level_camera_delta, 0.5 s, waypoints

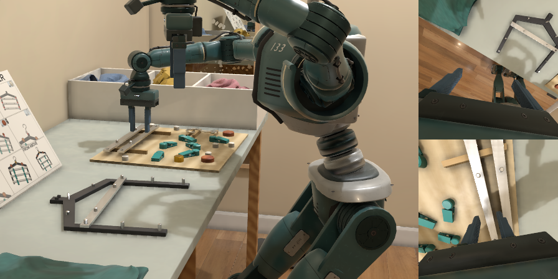R -208 500 2092, 0 100 0, -97 0 23, 36. L -57 210 1301, 0 100 0, -10 0 99, 110. Base. Camera 556, 0 25 97, 100 -2 0

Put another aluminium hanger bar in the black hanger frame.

R499527499499501500500
